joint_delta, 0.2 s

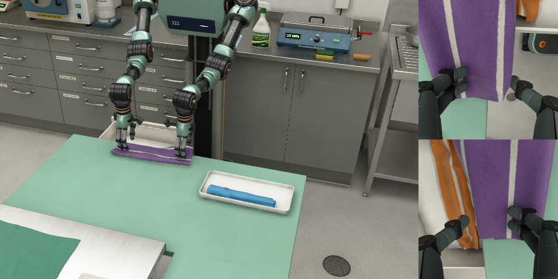R joints 47 -12 42 -7 -92 10, 623 -109 870, -4 2 -100, 100 -1 -4, 54, tips 0 -36 145, 12 35 147, -12 36 147. L joints 40 -11 54 -7 -96 6, 606 133 869, -3 -2 -100, -100 1 3, 56, tips 0 37 145, 12 -36 146, -12 -36 146. Torso joints 780. Base. Camera 1990 641 1884, -80 -24 -55, -29 96 1

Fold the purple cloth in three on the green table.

R488498517498485494499t500500500i500499500m500499500 L498499502501477501499t500500500i500500500m500501500 B500500500
